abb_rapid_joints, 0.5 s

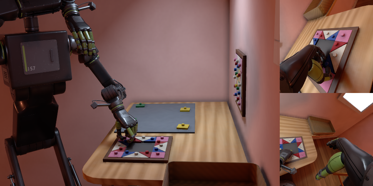R joints 118 6 -81 97 -99 99 -91, 420 76 1197, 0 0 -100, 100 0 0, 96, tips 15 -12 123, 21 106 124, 4 106 125, -13 107 122, -28 104 102. L joints 6 31 -26 118 7 -80 43, 429 218 797, -1 1 -100, -99 -15 1, 15, tips 17 -26 107, 17 -67 108, 7 -43 73, -10 -41 63, -22 -40 57. Torso joints 440. Base. Camera 1556 -439 1311, -81 54 -23, 56 83 -6
T_ROB_R: MoveAbsJ [117.6,5.6,-81.4,96.5,-98.6,98.5,-90.5], vmax, fine, tool0;
T_ROB_R: g_MoveTo 96.0;
T_ROB_R: Set_thumb [14.9,-12.0,123.1];
T_ROB_R: Set_index [21.1,105.6,124.2];
T_ROB_R: Set_middle [3.9,106.3,125.3];
T_ROB_R: Set_ring [-12.6,106.7,121.6];
T_ROB_R: Set_little [-28.2,104.3,102.2];
T_ROB_L: MoveAbsJ [6.3,31.3,-25.8,117.9,6.8,-80.3,43.3], vmax, fine, tool0;
T_ROB_L: g_MoveTo 14.6;
T_ROB_L: Set_thumb [17.3,-25.9,106.6];
T_ROB_L: Set_index [17.3,-67.5,107.9];
T_ROB_L: Set_middle [6.5,-43.4,73.1];
T_ROB_L: Set_ring [-9.8,-41.4,63.2];
T_ROB_L: Set_little [-21.6,-40.1,57.3];
Set_torso [439.7];
Set_base [0.0,0.0,0.0];

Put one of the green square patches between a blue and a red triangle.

T_ROB_R: MoveAbsJ [117.5,5.6,-81.5,96.6,-98.6,98.5,-90.4], vmax, fine, tool0;
T_ROB_L: MoveAbsJ [-0.5,37.4,-18.2,127.5,8.5,-86.1,49.2], vmax, fine, tool0;
T_ROB_L: g_MoveTo 14.5;
T_ROB_L: Set_thumb [17.1,-25.6,106.6];
T_ROB_L: Set_index [16.6,-67.6,107.9];
T_ROB_L: Set_middle [6.5,-43.3,74.3];
T_ROB_L: Set_ring [-9.8,-40.4,65.4];
T_ROB_L: Set_little [-20.8,-39.6,59.5];
Set_base [0.1,-0.1,0.0];
